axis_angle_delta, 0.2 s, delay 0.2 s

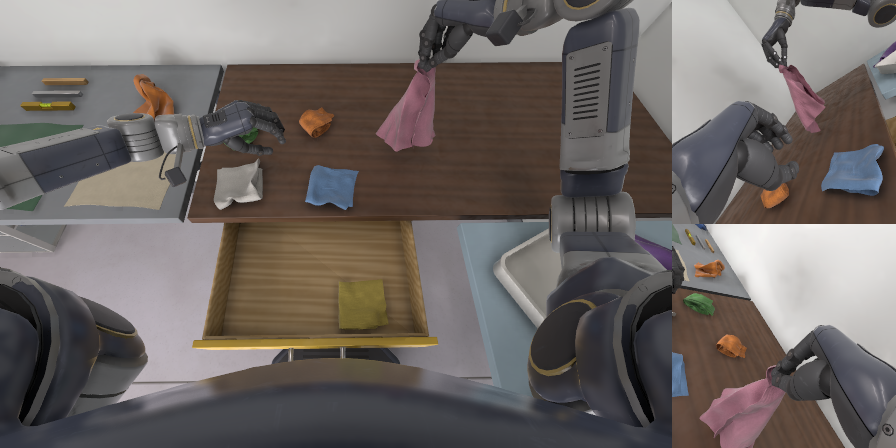R 584 -165 1102, 22 20 -95, 72 62 30, 0, tips 17 42 125, 22 49 125, 8 52 127, -13 47 121, -28 49 109. L 510 134 972, 24 -60 -77, -29 71 -64, 24, tips 15 -27 124, 21 -66 125, 4 -67 125, -12 -67 121, -27 -68 109. Base. Head 0 63. Camera 97 1 1413, 45 0 -89, 0 -100 0

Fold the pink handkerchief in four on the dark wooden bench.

right position: 0.2 1.0 0.0; rotation: -1.00 0.02 -0.03 0.5; thumb: 0.4 4.0 -2.4; index: -0.3 -2.1 -1.1; middle: -0.3 -1.4 -0.8; ring: 0.0 0.0 0.1; little: 0.0 0.1 0.0
left position: 0.0 -0.1 0.0; gripper: 2.4; thumb: 0.0 0.1 0.0; ring: 0.0 0.0 0.0; little: 0.0 0.0 0.0
base: 0.0 0.0 0.0
head: -0.1 0.0
